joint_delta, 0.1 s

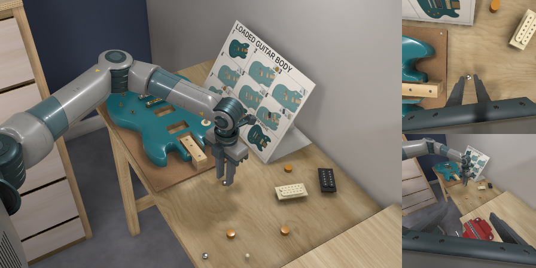R joints 76 37 -38 115 -79 86 -1, 551 -69 368, 14 73 -67, 98 -21 -3, 128. L joints 80 64 -88 95 -95 84 72, 590 466 32, 0 0 -100, 65 -76 0, 28. Torso joints 693. Base. Camera 491 -440 1101, 2 72 -70, 100 -4 -1

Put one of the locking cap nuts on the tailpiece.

L488500497497494487499500 B500500500
